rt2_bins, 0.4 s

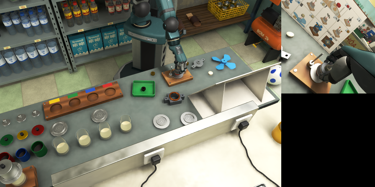R 392 376 876, 0 -1 -100, 67 74 -1, 33, tips 16 23 124, 24 70 125, 7 71 125. Base. Camera 1287 560 1784, -56 -26 -79, -42 91 0

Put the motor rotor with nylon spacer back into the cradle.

0 128 128 127 128 128 128 144 127 109 132 129 139 130 128 139 130 128 128 128
